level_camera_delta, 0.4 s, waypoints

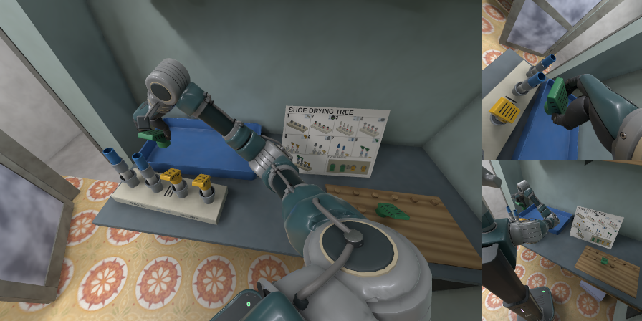R -258 355 425, 1 98 21, -97 -4 24, 41, tips 15 19 124, 24 75 125, 6 75 125, -10 43 56, -22 42 51. Base. Head -37 48. Camera 1476, 0 75 66, 100 0 0

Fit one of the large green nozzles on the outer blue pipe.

R338458482499497497485t502529492i499485497m499486496r500499500l500500500 B500500500
